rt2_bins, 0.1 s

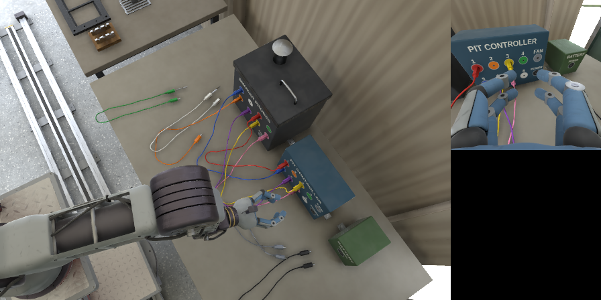R 759 -157 141, 91 -21 -35, -23 -97 0, 33, tips 19 -23 146, 18 26 146, -18 23 147, -18 -23 147. Base. Camera 538 -224 1175, 15 29 -95, 88 -47 0

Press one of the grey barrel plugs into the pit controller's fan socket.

0 120 113 122 128 128 115 194 128 128 128 128 128 128 128 128 128 128 128 128 128 128 128
